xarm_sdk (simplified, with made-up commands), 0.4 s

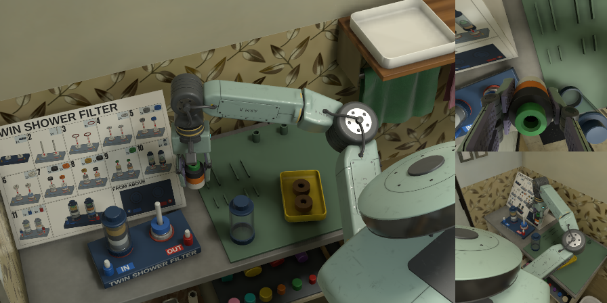R 718 47 153, 0 0 -100, -63 -78 0, 42. Base. Camera -268 741 1443, 55 -44 -71, -66 -75 -3
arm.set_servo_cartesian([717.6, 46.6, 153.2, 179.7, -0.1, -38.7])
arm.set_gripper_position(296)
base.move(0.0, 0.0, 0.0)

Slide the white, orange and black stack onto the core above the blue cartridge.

arm.set_servo_cartesian([722.7, 139.0, 174.7, 180.0, -0.1, -38.7])
arm.set_gripper_position(233)
base.move(-0.2, 0.0, 0.0)
